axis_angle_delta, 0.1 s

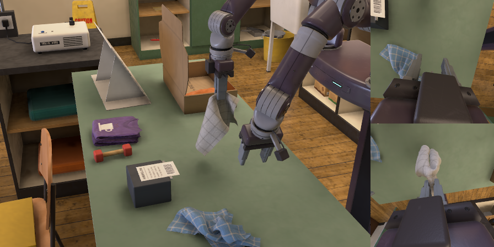R 506 -7 245, 0 -1 -100, 0 -100 1, 12. L 499 259 174, 0 -41 -91, -100 1 -1, 52. Base. Camera 917 1208 815, -21 -86 -47, -97 24 -1

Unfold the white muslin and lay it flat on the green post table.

right position: 0.6 1.1 -0.6; rotation: 0.79 -0.61 0.01 0.4; gripper: 0.9
left position: 0.6 1.0 0.0; rotation: 1.00 -0.02 -0.03 1.9
base: 0.0 0.0 0.0
